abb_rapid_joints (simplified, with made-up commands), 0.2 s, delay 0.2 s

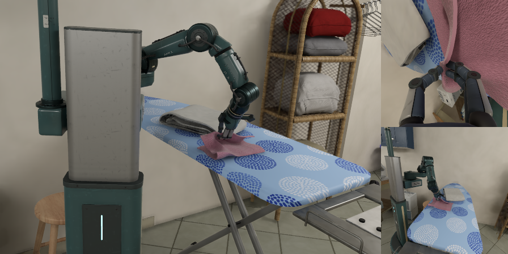R joints 35 75 57 88 31 66 33, 174 -383 961, 59 21 -78, -76 -19 -62, 2, tips 0 -9 122, 10 9 122, -10 8 122. Torso joints 789. Camera -1167 -163 1385, 95 -8 -29, -6 -100 6
MoveAbsJ [35.5,75.3,57.3,88.0,31.2,65.9,32.7], v10, fine, tool0;
g_MoveTo 2.4;
Set_thumb [0.0,-8.7,121.8];
Set_index [9.7,8.7,122.2];
Set_middle [-9.7,7.6,121.8];
Set_torso [789.2];

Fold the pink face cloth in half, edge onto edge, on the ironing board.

MoveAbsJ [32.7,79.2,60.7,89.3,35.8,60.2,21.3], v80, fine, tool0;
g_MoveTo 0.0;
Set_thumb [0.0,4.8,114.6];
Set_index [9.7,-1.1,118.3];
Set_middle [-9.7,-0.7,118.4];
